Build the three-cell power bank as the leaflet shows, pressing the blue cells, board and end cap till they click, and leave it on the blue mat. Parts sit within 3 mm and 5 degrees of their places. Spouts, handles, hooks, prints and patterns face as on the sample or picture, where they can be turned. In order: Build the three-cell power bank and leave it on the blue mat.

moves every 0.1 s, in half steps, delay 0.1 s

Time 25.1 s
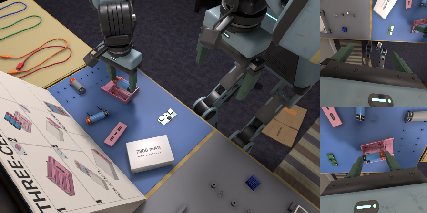C553 R481641371500600500417500555064e473570447 L536594335500600500443500582110e593551285

hold
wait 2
R498504504
R498510505
R498514505e500500500
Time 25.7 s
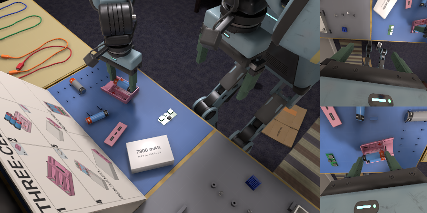C553 R481642372500600500416500555064e473570448 L536594335500600500443500582110e593551285

R499514502
R501514498
R500516500
R500518500
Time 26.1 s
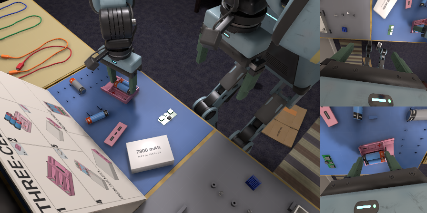C553 R481645372500600500416500555064e473571447 L536594335500600500443500582110e593551285

R500518500
R499524502
R499532502
R497534501
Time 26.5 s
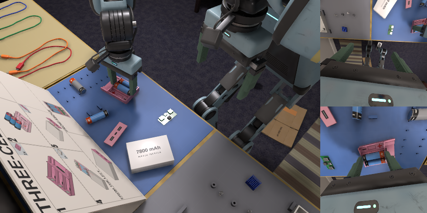C553 R481647372500600499416500555064e472572447 L536594335500600500443500582110e593551285

R497532501
R499518502
R499502502
R499498502
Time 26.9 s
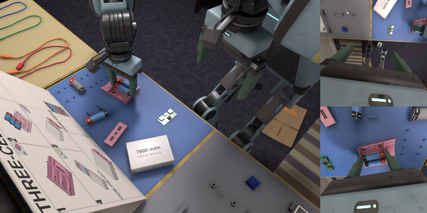C553 R481647372500600499416500555064e472572447 L536594335500600500443500582110e593551285

R500498500
hold
hold
hold
R500500500500498500512
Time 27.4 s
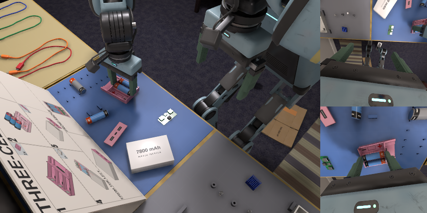C553 R481647372500600500416500555064e472572447 L536594335500600500443500582110e593551285

hold
hold
hold
R498496499
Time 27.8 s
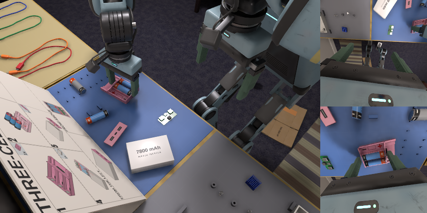C553 R481647372500600500416500554076e472572447 L536594335500600500443500582110e593551285

R496478494
R489460484500492500500
R478462466500468500500
R467476450500446500500
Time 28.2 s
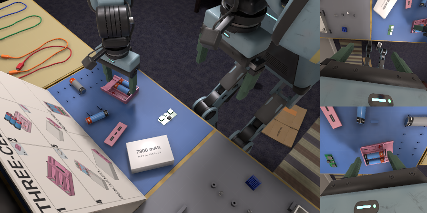C553 R479641370500600499413500549076e473570447 L536594335500600500443500582110e593551285

R463490446502434501500e511504446
R466496450501432503500e511506450
R467498452499432502500e510514454
R468500453500432500500e514514454
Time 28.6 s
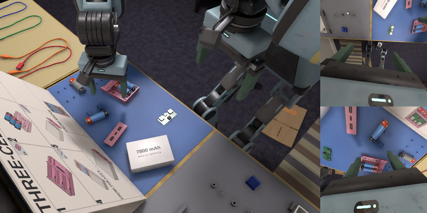C553 R472639358500600500400500503076e475571436 L536594335500600500443500582110e593552285

R468504453500434500500
R469506456499440502500
R476514465499454502500
R484516477499468502500
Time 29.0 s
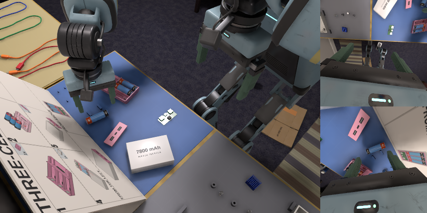C553 R465640348500600500409500458076e478575425 L536594335500600500443500582110e593552285

R491514490500484500500
R497506497500494500500
hold
hold
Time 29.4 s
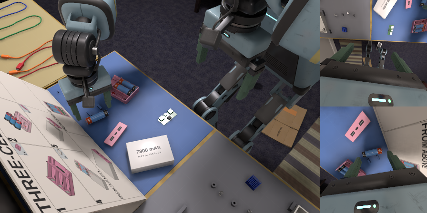C553 R463642346500600500415500448076e480578421 L536594335500600500443500582110e593552285

hold
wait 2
R504514500498500499500
R508526501
R506528501
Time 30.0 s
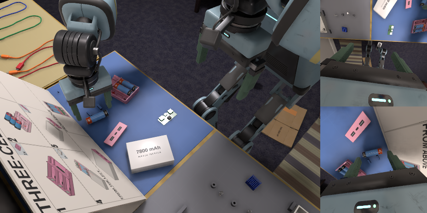C553 R464643346500600500415500448076e480578422 L536594335500600500443500582110e593552285

R500518500
R500510500
hold
R500500500
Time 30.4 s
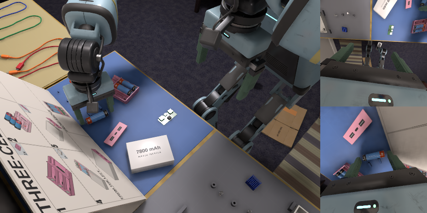C553 R465648346500600499415500448076e479580422 L536594335500600500443500582110e593552285

hold
R500500500500500500460
R500500500500500500460
R500500500500500500460
R500500500500500500460
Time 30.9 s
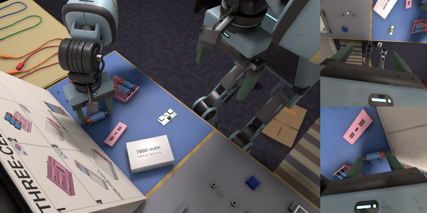C553 R465648346500600499415500448065e479580422 L536594335500600500443500582110e593552285

R500496500500500500490
R503476503500502500490
R507458510500508500490
R515456524500530500500
